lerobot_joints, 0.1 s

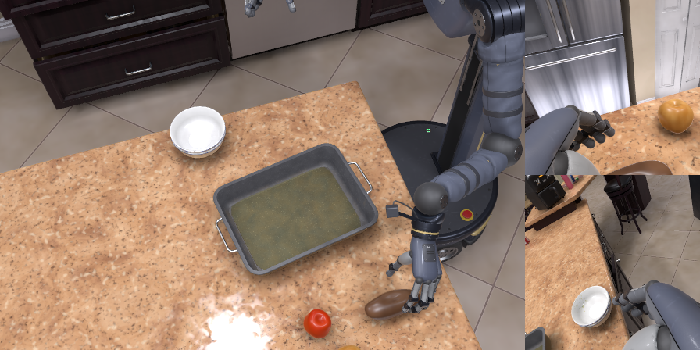R joints 59 42 -51 125 -136 73 -59, 542 -52 305, 23 81 -53, 88 -41 -23, 96, tips 15 -12 123, 21 106 124, 4 106 125, -13 107 122, -28 104 102. L joints -3 30 36 101 -3 -70 73, 429 671 93, 49 15 -86, 6 -99 -14, 82, tips 15 2 124, 21 -95 125, 4 -95 125, -12 -96 122, -27 -95 107. Torso joints 829. Camera 780 1188 1551, -7 -52 -85, -97 23 -6
{"right_j1.pos": 59.1, "right_j2.pos": 42.2, "right_j3.pos": -51.3, "right_j4.pos": 124.9, "right_j5.pos": -136.4, "right_j6.pos": 73.1, "right_j7.pos": -59.3, "right_grip.pos": 100, "right_thumb_x.pos": 14.9, "right_thumb_y.pos": -12.0, "right_thumb_z.pos": 123.1, "right_index_x.pos": 21.1, "right_index_y.pos": 105.6, "right_index_z.pos": 124.2, "right_middle_x.pos": 3.9, "right_middle_y.pos": 106.3, "right_middle_z.pos": 125.3, "right_ring_x.pos": -12.6, "right_ring_y.pos": 106.7, "right_ring_z.pos": 121.6, "right_little_x.pos": -28.2, "right_little_y.pos": 104.3, "right_little_z.pos": 102.2, "left_j1.pos": -2.5, "left_j2.pos": 29.5, "left_j3.pos": 36.3, "left_j4.pos": 100.5, "left_j5.pos": -2.8, "left_j6.pos": -70.4, "left_j7.pos": 73.4, "left_grip.pos": 86, "left_thumb_x.pos": 15.0, "left_thumb_y.pos": 2.1, "left_thumb_z.pos": 124.0, "left_index_x.pos": 21.0, "left_index_y.pos": -94.8, "left_index_z.pos": 125.4, "left_middle_x.pos": 3.9, "left_middle_y.pos": -95.3, "left_middle_z.pos": 125.4, "left_ring_x.pos": -12.3, "left_ring_y.pos": -95.7, "left_ring_z.pos": 121.8, "left_little_x.pos": -27.2, "left_little_y.pos": -95.4, "left_little_z.pos": 106.8, "t1.pos": 829.3}

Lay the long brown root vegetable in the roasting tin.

{"right_j1.pos": 59.1, "right_j2.pos": 42.2, "right_j3.pos": -51.3, "right_j4.pos": 124.9, "right_j5.pos": -136.4, "right_j6.pos": 73.1, "right_j7.pos": -59.3, "right_grip.pos": 100, "right_thumb_x.pos": 14.9, "right_thumb_y.pos": -12.0, "right_thumb_z.pos": 123.1, "right_index_x.pos": 21.1, "right_index_y.pos": 105.6, "right_index_z.pos": 124.3, "right_middle_x.pos": 3.9, "right_middle_y.pos": 106.3, "right_middle_z.pos": 125.3, "right_ring_x.pos": -12.6, "right_ring_y.pos": 106.7, "right_ring_z.pos": 121.6, "right_little_x.pos": -28.2, "right_little_y.pos": 104.3, "right_little_z.pos": 102.2, "left_j1.pos": -2.5, "left_j2.pos": 29.5, "left_j3.pos": 36.2, "left_j4.pos": 100.6, "left_j5.pos": -2.9, "left_j6.pos": -70.4, "left_j7.pos": 73.5, "left_grip.pos": 85, "left_thumb_x.pos": 15.0, "left_thumb_y.pos": 2.0, "left_thumb_z.pos": 124.0, "left_index_x.pos": 21.0, "left_index_y.pos": -95.0, "left_index_z.pos": 125.3, "left_middle_x.pos": 3.9, "left_middle_y.pos": -95.0, "left_middle_z.pos": 125.3, "left_ring_x.pos": -12.2, "left_ring_y.pos": -95.4, "left_ring_z.pos": 121.7, "left_little_x.pos": -27.4, "left_little_y.pos": -96.1, "left_little_z.pos": 106.5, "t1.pos": 829.4}
